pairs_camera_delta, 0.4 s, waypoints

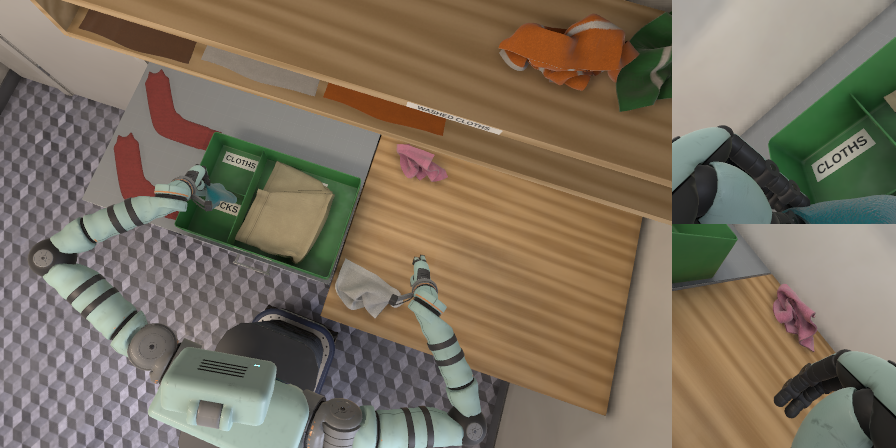R 229 143 1139, 0 21 98, 22 -95 20, 44, tips 13 11 104, 18 67 105, 4 68 105. L -381 -120 1145, 0 21 98, -10 97 -21, 0, tips 6 -28 104, 18 -38 104, 3 -44 107. Base. Camera 2073, 0 -21 -98

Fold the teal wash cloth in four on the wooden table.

R: position x=+0 y=+0 z=+0 rotation rx=+0.0 ry=+0.1 rz=+0.0 grip=+1 thumb thumb_x=+0 thumb_y=-1 thumb_z=+0 index index_x=+0 index_y=+0 index_z=+0 middle middle_x=+0 middle_y=+0 middle_z=+0 | L: position x=+5 y=-9 z=+26 rotation rx=-0.1 ry=-1.0 rz=-4.4 grip=-1 thumb thumb_x=+10 thumb_y=-34 thumb_z=-16 index index_x=-4 index_y=+19 index_z=-11 middle middle_x=+2 middle_y=+15 middle_z=-9 | base forward=+0 left=+0 turn_left=+0.0
